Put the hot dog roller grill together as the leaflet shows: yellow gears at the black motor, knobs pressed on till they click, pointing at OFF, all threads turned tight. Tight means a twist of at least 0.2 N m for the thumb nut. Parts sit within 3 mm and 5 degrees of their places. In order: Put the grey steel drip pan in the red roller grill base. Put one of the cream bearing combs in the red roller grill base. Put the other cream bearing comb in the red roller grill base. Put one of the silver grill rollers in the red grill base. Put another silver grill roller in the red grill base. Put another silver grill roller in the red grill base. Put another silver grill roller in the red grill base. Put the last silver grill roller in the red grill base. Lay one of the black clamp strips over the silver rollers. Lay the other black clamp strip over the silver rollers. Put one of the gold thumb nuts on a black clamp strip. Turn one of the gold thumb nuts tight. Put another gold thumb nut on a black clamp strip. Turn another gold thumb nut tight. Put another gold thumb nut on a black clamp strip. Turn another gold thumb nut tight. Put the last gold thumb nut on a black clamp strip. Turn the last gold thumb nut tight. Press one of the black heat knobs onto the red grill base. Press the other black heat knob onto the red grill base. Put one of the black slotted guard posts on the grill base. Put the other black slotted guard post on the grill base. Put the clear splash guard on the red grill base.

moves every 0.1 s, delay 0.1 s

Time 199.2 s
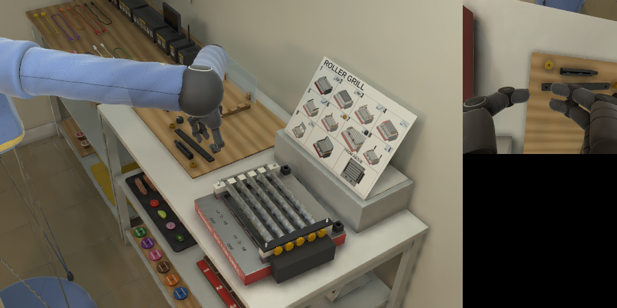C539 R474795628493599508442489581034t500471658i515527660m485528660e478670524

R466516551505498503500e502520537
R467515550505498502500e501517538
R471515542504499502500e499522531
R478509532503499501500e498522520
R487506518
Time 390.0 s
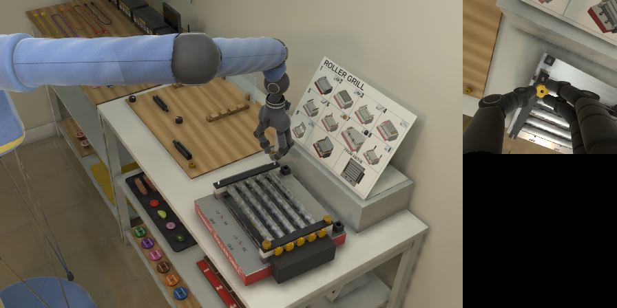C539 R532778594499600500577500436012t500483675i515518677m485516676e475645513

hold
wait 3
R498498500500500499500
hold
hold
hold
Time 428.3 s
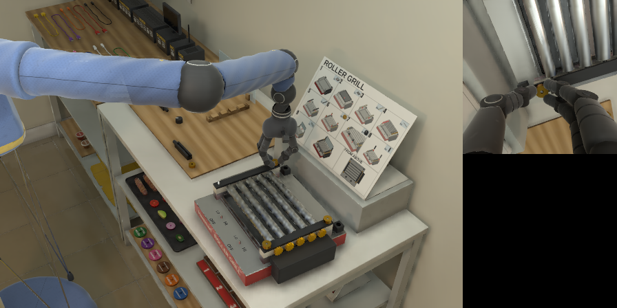C539 R536787595497600500400497507011t500483676i515516677m485517677e476665513

R497498500500548500500
R497498500500548500500e499509497
R497498500500548501500
R497498501500548500500
R497498501501547500500
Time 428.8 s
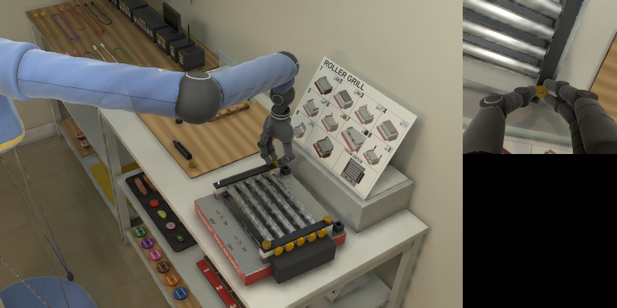C539 R535787594498600502445498583011t500483676i515516677m485517677e475670509

R497498501501547500500
R497498501500547500500e499508498
R497498501500547500500t500516493i500489496m500489496
R498498502500547500500t500518492i500487495m500487495
R498498502500547501500e499508502
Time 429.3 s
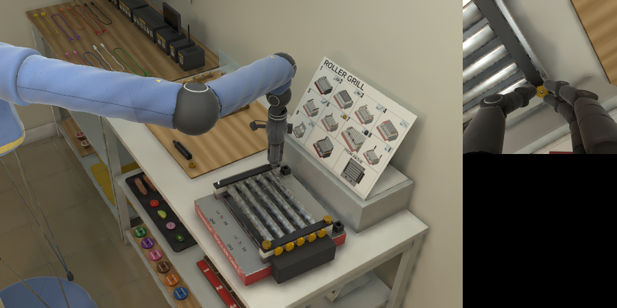C539 R534787594501600502529497596011t500483676i515515677m485518678e474674506

R498498502500547500500
R498498502500540500500i500489495m500485494
R499498501501522500500
Ri500491497
hold
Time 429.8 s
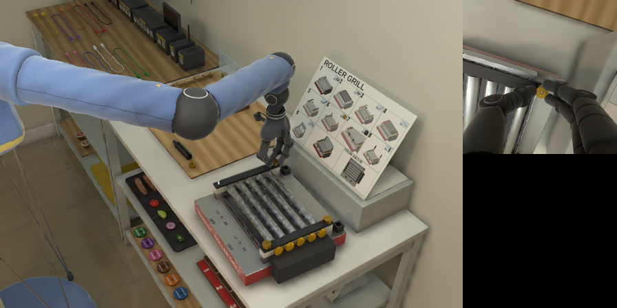C539 R534787595502600502574497567011t500483676i515512676m485520678e474677506

Rt500519491m500482493
R501498500499501500500t500512495i500495498m500489496
R501497500498501501500t500502499i500499499m500498499e503494511
R501496500498498502500t500499500i500501500m500501500e503489512
R501496500499492501500t500498500i500503500m500502500e504487511
R501496499500484500500t500497500i500504500m500504500e504483509
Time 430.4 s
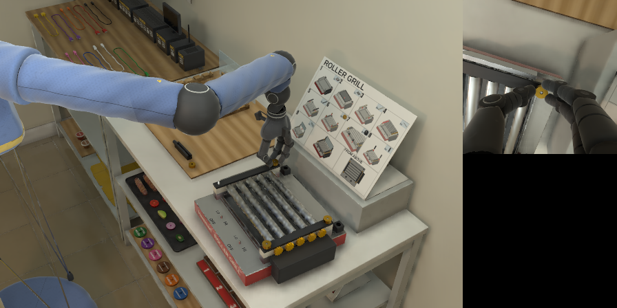C539 R534787595500600500573500569015t500480676i515513677m485521678e475673509

R500497498500473499500t500496500i500509500m500505500e502485505
R500497498500464499500t500495500i500511501m500503500
R499498499500458500500i500510501
R500497500500454500500t500498500i500505501e502490508
R500498500500452499500i500501501
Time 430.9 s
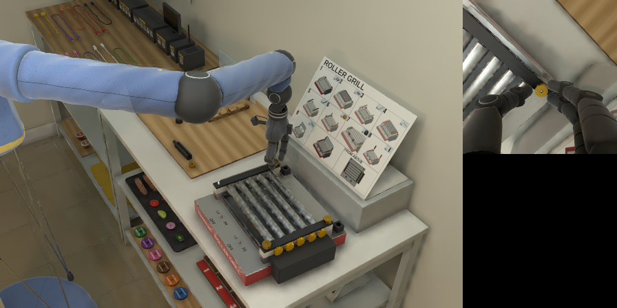C539 R535787594500600500520500598029t500474676i515525678m485525678e476666510

R499498501500452499500
R499499501500452500500
R499499501500452500500e502494509
R500499501500451499500
R500499501500453499500e502490508
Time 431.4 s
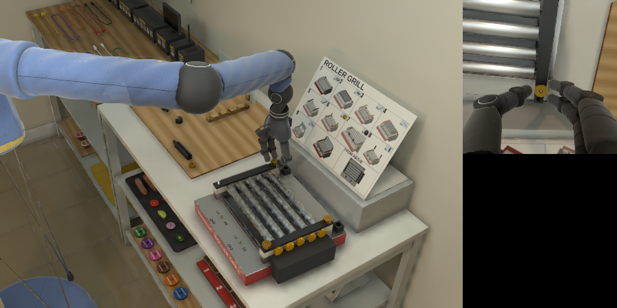C539 R535787595500600500435500576029t500474676i515525678m485525678e476661512

R498499500500468500500
R498498500
R498499500500498499500
R499498500
hold
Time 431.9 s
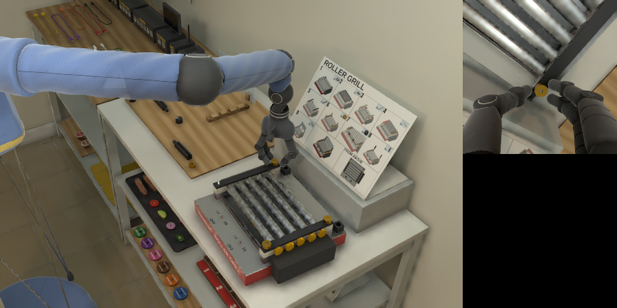C539 R535787595500600500411500546029t500474676i515525678m485525678e476659513

Rt500502500i500497500m500498500
R498498500500500501500t500510500i500488500m500489500
R498499500501500503500t500511500m500488500
R499499500t500504499i500496499m500496499
R499499500501501501500t500510495i500492496m500493497
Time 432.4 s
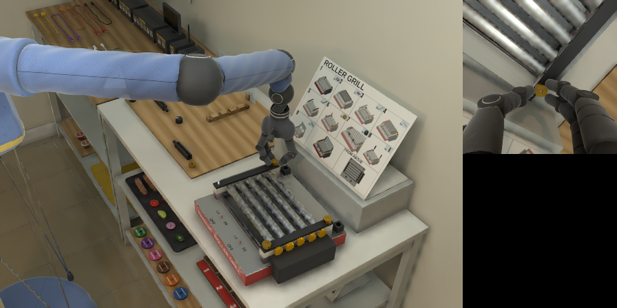C539 R535787595498600501411498546014t500480677i515518679m485517678e476659514

Rt500519491i500484493m500488494
R498498500500501500500t500522490i500482492m500485493
R498498500500507500500t500522490i500481492m500484493
R498498500500516500500i500481492
R497497500500529500500m500484494
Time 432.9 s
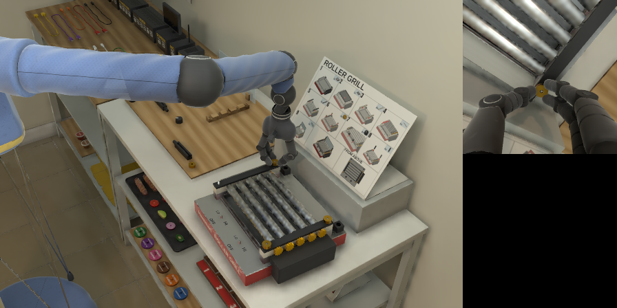C539 R536788595497600502415497553011t500482675i515516677m485516677e476660513

R497497499500542500500
R497498500500548500500e500511496
R497498500500549500500
R498498501500541500500i500485494m500481492
R500498501500523500500i500489495m500478491
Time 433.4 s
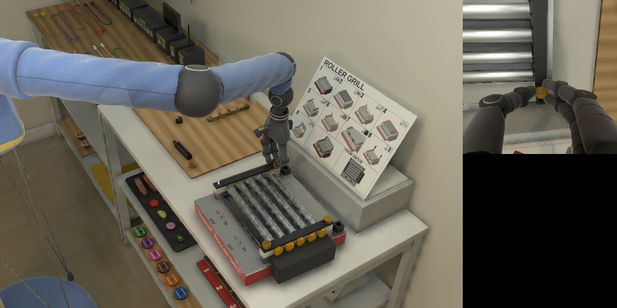C539 R534788594499600503477497597010t500483675i515511676m485520678e475665508

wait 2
Rt500518492i500493497m500480493
Rt500508497i500497499m500492498
Rt500499500i500501500m500501500
Rt500498500i500502500m500502500
Rt500497500i500503500m500503500
Rt500497500i500504500m500503500
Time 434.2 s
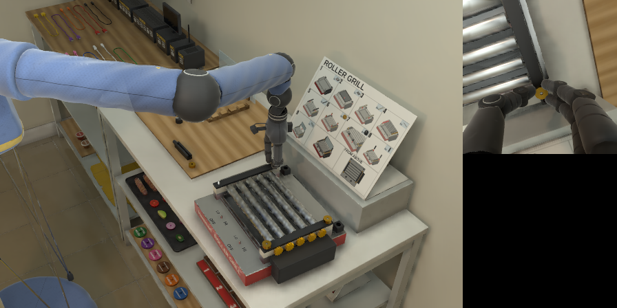C539 R534788594499600503489497599014t500480676i515512677m485522678e475666508

Rt500492500i500513500m500507500
Rt500492500i500513500m500504500
Rt500495501i500514501m500502500
Ri500505501
R498496500i500500501
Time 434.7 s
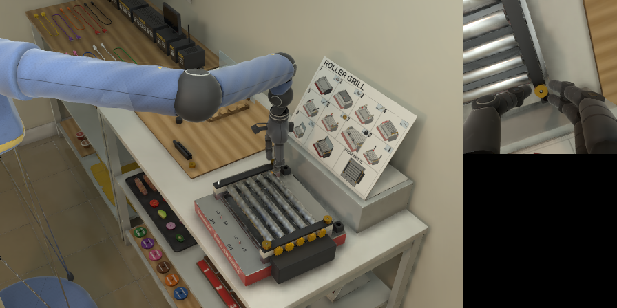C539 R535788594500600503489497599033t500472676i515528677m485527678e475666508

R497486501
R496474502500499500500
R487471505500494500500
R475478510500488500500e499489499
R459491516499480499500e500492499
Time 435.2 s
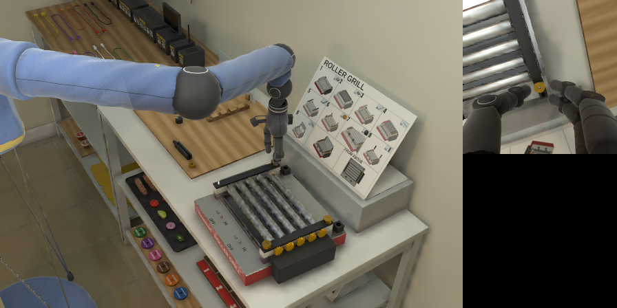C539 R531779596500600503483497598032t500472677i515527678m485527678e475661506

R448502521499474499500e501498501
R442512523499472500500e502503505
R442517523499471500500
R442521522499472500500
R443522523500472500500
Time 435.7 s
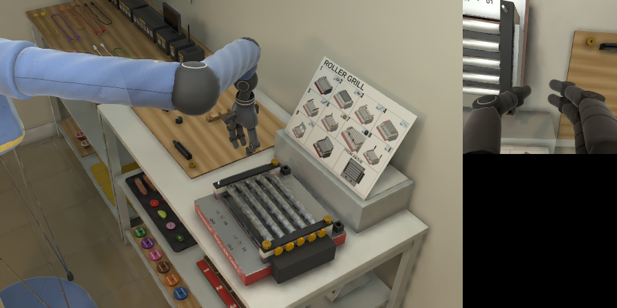C539 R503783607501600501438500578032t500472677i515527678m485527678e475662509

R443525522500472500500e505511519
R443525521499473500500e505509525
R446525521500474501500
R450525519500476501500
R460519515500481500500
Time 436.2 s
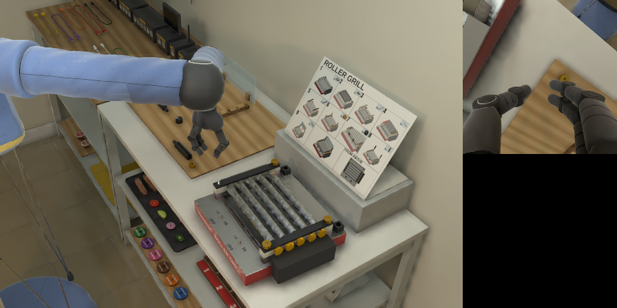C539 R474798618500600500408500538032t500472677i515527678m485527678e478668522

R471513511500486500500
R484507506500492501500
hold
hold
hold
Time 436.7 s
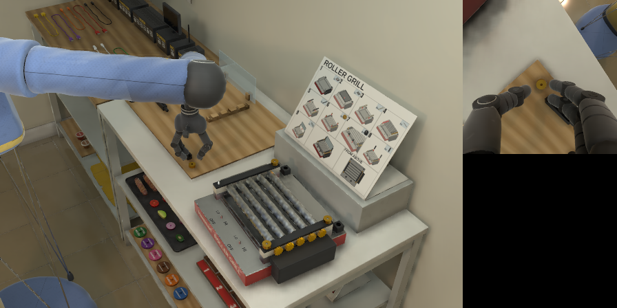C539 R464803622500600500402500521032t500472677i515527678m485527678e478670527

hold
hold
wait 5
R499499501
hold
hold
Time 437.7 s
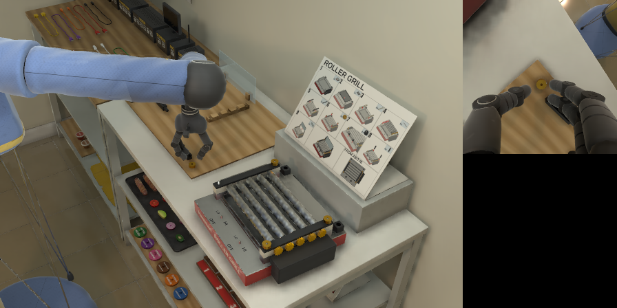C539 R464803622500600500402500521032t500472677i515527678m485527678e478670527

hold
R498508501
R497517501e500509505
R497519501500501500500e500509506
R498515502
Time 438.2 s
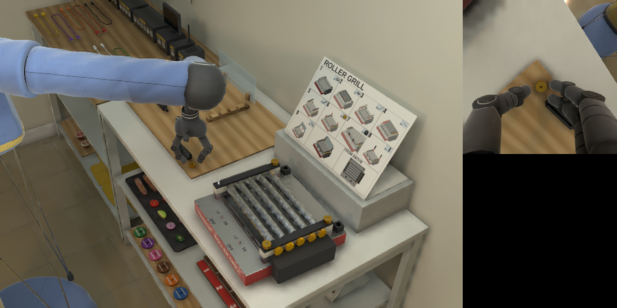C539 R464809622499600500402500522032t500472677i515527678m485527678e478673529

R498513501
R499510500
R499505500
hold
R498500500
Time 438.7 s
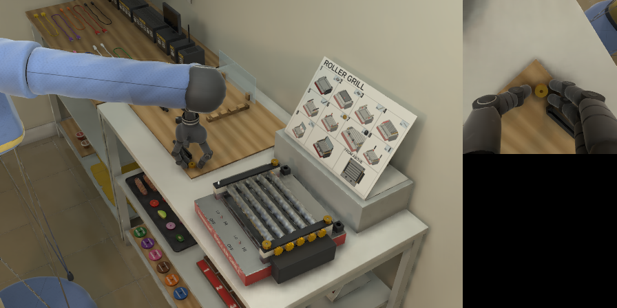C539 R464814623500600500402500522032t500472676i515527678m485527678e478676530

hold
hold
Rt500508500i500491500m500491500
Rt500504499i500496499m500496499
Rt500514496i500489497m500489497
Rt500523491i500483494m500483494
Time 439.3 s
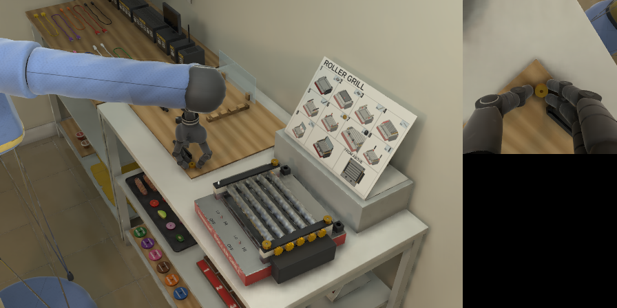C539 R464814623500600500402500522020t500478675i515521677m485520677e478676530

Rt500523490i500482493m500482493
Ri500483494m500484494
R499489500t500520491
R499472499500499499500i500483494
R501456495500492499500
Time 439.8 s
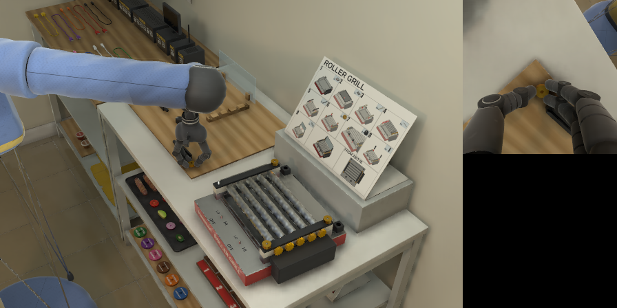C539 R464809622500600500402500521013t500482674i515519677m485518676e478673529

R503448488500481500500e499468479
R507450481500472500500
R509461477500466500500
R510472475499463500500
R510479475499462500500e494485476
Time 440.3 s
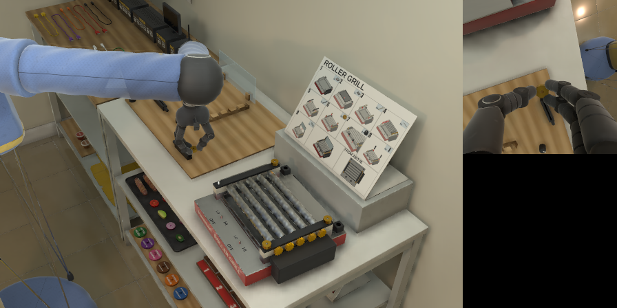C539 R468787612500600501405501469013t500482674i515519677m485518676e476659514

R510483476499462500500e494485476
R510485476499463500500
R509487475499463500500
R508490475500462500500
R509491475500462499500e491495473
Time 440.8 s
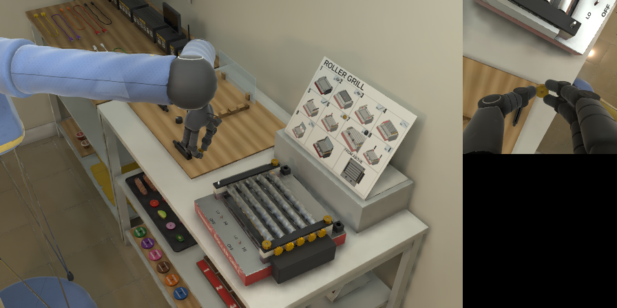C539 R474780599500600500448500415013t500482674i515519677m485518676e473654500

R509492475500463499500e491494475
R510493476500463499500e491496476
R510494475499463500500
R509496475499463500500
R509496476500463499500
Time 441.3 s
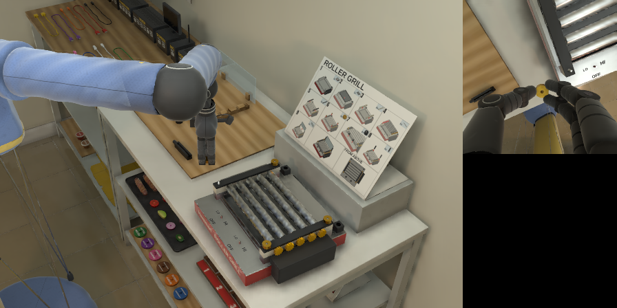C539 R480778585500600500516500401013t500482674i515519677m485518676e468651487

R509497475500463499500e490500478
R509497475499462500500e491499480
R509498476499463500500t500519492i500482493e491501481
R508499477500465499500e489503479
R507498480500471499500e491502484
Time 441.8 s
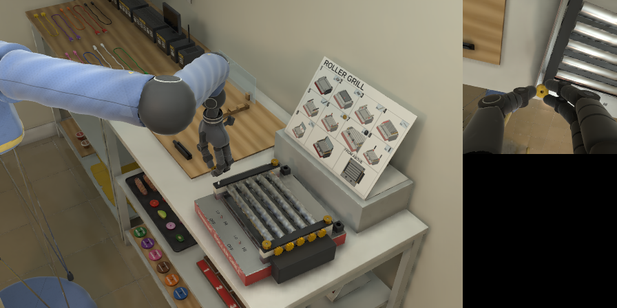C539 R486778572500600500575500434013t500482675i515518677m485517676e462651475

R505498486499478500500
R502499492499487500500
hold
R499498500500499499500
hold
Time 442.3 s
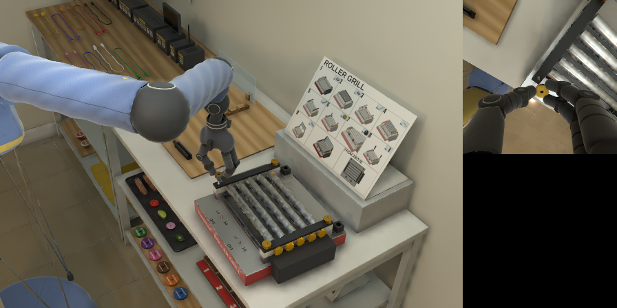C539 R487778568500600500588500452013t500482675i515518677m485517676e461652472

R498498500500500500500
hold
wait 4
R498507504500497500500
R498515508500495500500
R498514508500495500500
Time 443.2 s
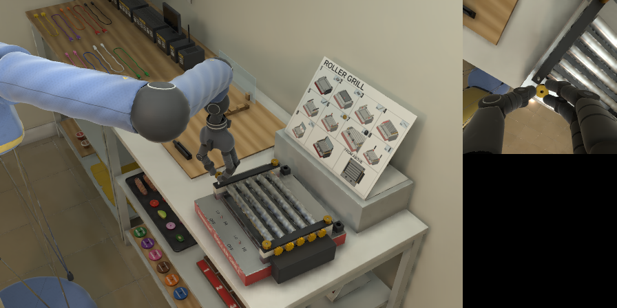C539 R487780569500600500589500455013t500482675i515518677m485517676e462652474

R498509505
R498505502
R498503501
R498501500
R498502500
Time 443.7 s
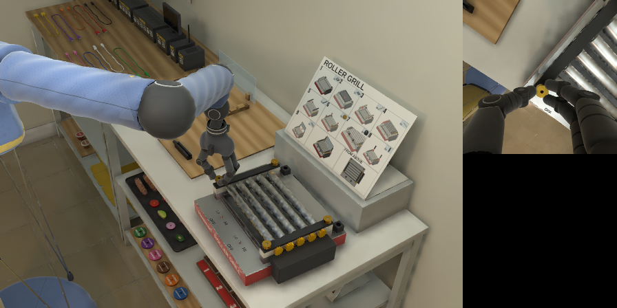C539 R487785571500600500591500458013t500482675i515518677m485517676e463653476

hold
hold
hold
R499498501
R499495501
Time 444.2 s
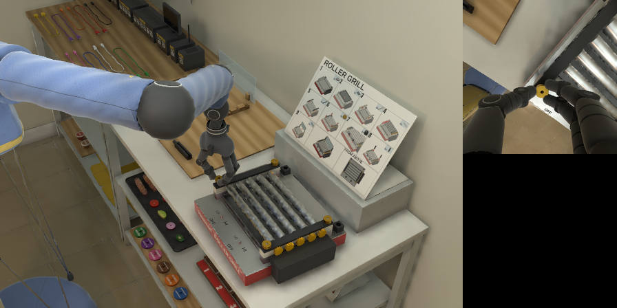C539 R487785571500600500591500458013t500482675i515518677m485517676e463654476

R499497501
R498500501
R498502501
R498501500
R499500500
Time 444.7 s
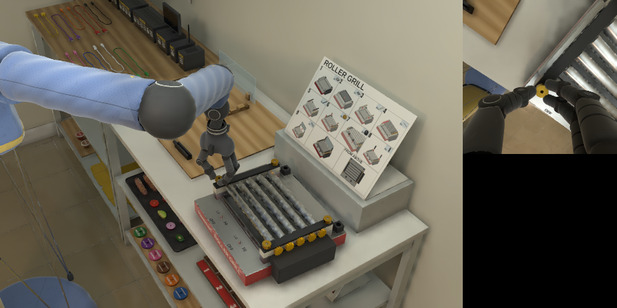C539 R487785571500600500591500458013t500482675i515518677m485517676e463654477

hold
hold
R498498500
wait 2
R498500500
R498502500
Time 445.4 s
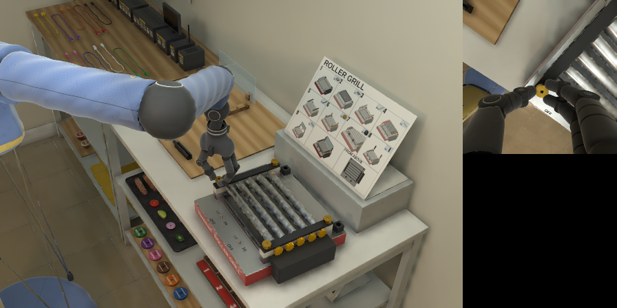C539 R487786571500600500591500458013t500482675i515518677m485517676e463654477

R499503501500503500500
R499503501500510500500i500482492m500487495e501502502
R499501501500525500500
R499501501500540500500e500505499
R499501501500547500500
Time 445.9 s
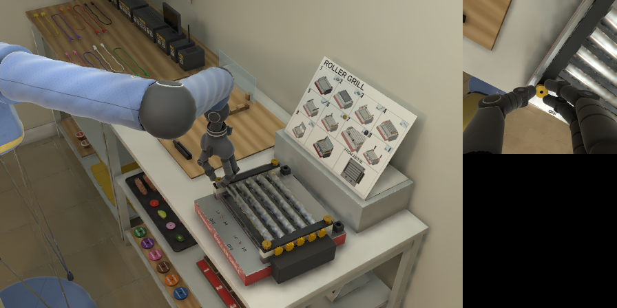C539 R487787571500600500576500435012t500482675i515517676m485516676e464655477

R500501501500548500500e500505499
R500501500500549500500
R500501500500549500500e500503499
R499500500500548500500i500485494
R499500500500548500500
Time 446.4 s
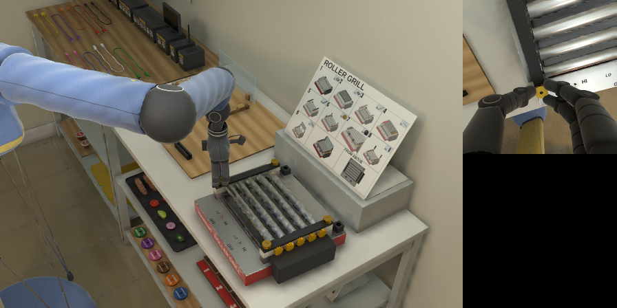C539 R488787571500600500497500400012t500482675i515516675m485516676e464657477

R499500500501549500500
R499500500501549500500e499504499
R499500499500548500500
R499500500500548500500
R499500499500548500500
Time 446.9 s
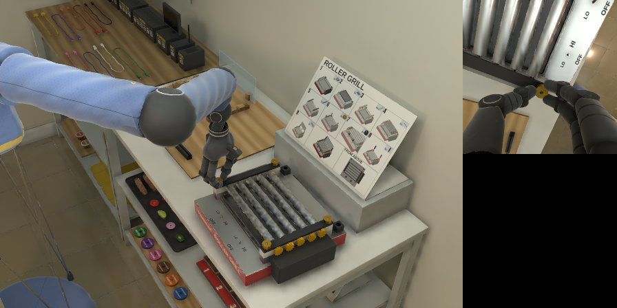C539 R489787571500600500419500441011t500482675i515516676m485516676e463659476

R498500499500549500500e499504499
R498500499500549500500
R498500499500548500500
R498500499500548500500e499504498
R498500499500548500500i500486495
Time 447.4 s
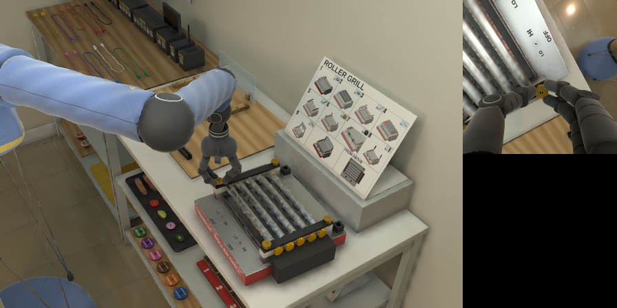C539 R489787570500600500404500527011t500482675i515516676m485516676e463661474

R498500500500548500500
R498500500500549500500e499505498
R498500500500549500500
R498500500500548500500e499503499
R498500500500548500500
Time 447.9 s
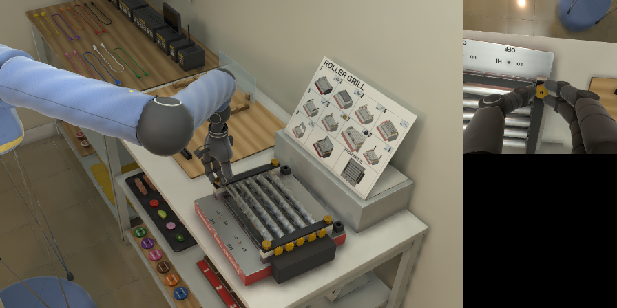C539 R488787570500600500462500592011t500482675i515516676m485516676e462662474

R497500500500548500500
R497500500500549500500e499503498
R498500500500549500500
R498500501500548500500
R498500501501548500500e500504498
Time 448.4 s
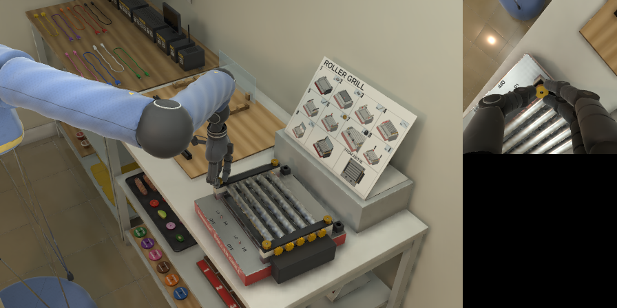C539 R488787570500600500549500587011t500482675i515516676m485516676e462664473

R498500501501549500500
R498500501500549501500
R498500501500548501500e501503501
R498500501500547500500
R498500500500532500500
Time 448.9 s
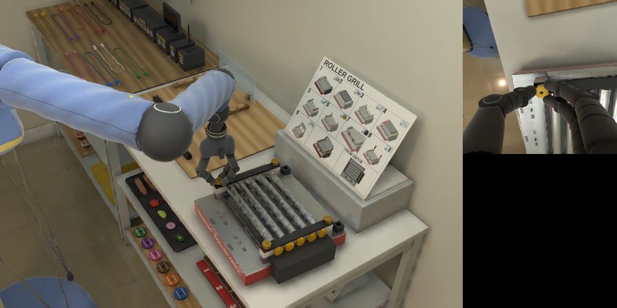C539 R487787571500600500599500516011t500482675i515516676m485516676e462665473

R498500500500513500500
hold
hold
R499498500t500516493i500489496m500489497
R499497500500499500500t500507498i500495499m500496499
R499497500500494500500t500499500i500501500m500501500
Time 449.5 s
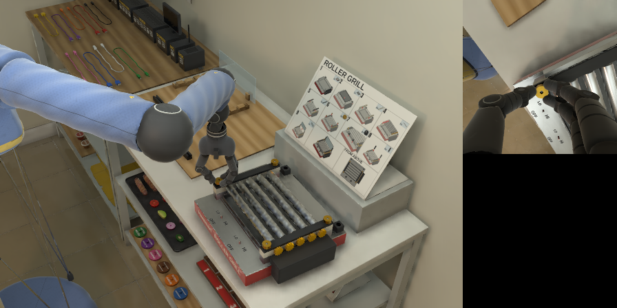C539 R487787571500600500600500496012t500482675i515516676m485517676e462666473

R499497500500487500500t500498500i500502500m500502500
R498498500500473500500t500498499i500503499m500503499e500498500
R498498499500459500500t500498500m500503500
R499498499500453499500t500499500i500502500
R499498499500453499500e500498499
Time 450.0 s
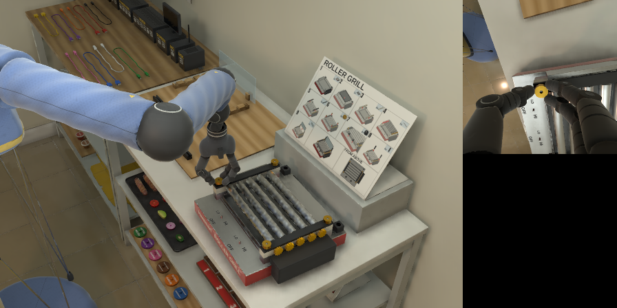C539 R488787570500600500590500543019t500478675i515520676m485520676e462665473

R499498499500453500500
R499498500500452500500t500498500i500502501m500502501
R500499500500452499500t500497500i500503501m500503501
R500498500500453499500t500497501i500503501m500503501
R500498500500453500500t500498501
